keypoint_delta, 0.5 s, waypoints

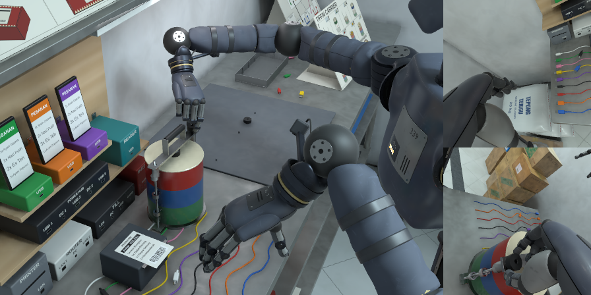R -64 747 1206, -7 99 -13, 41 -9 -91, 15, tips 16 26 124, 15 68 125, 6 43 74, -10 40 66, -22 39 59. L 48 599 597, 0 100 0, 100 0 9, 96, tips 15 12 123, 21 -106 124, 4 -106 125, -13 -107 122, -28 -104 102. Base. Camera 973, 1 56 83, 100 -2 0

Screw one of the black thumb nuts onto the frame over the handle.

R500499500504499486496502515t500508498i501494498m500500498r500500498l501500499 L501499501 B500500500
